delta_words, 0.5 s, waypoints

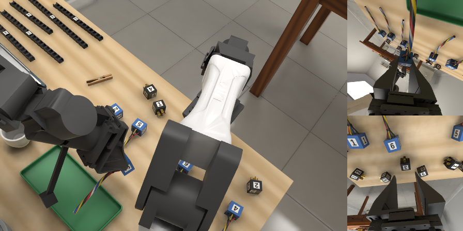R 155 625 364, 14 98 14, -79 3 61, 48. L -23 581 262, 76 62 18, -49 37 79, 29. Camera 699, 12 83 55, 99 -15 0

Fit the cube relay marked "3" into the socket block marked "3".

R right 6 down 26 away 8 cw 3 tipleft 1 open 1 L right 0 tipaway 0 close 10
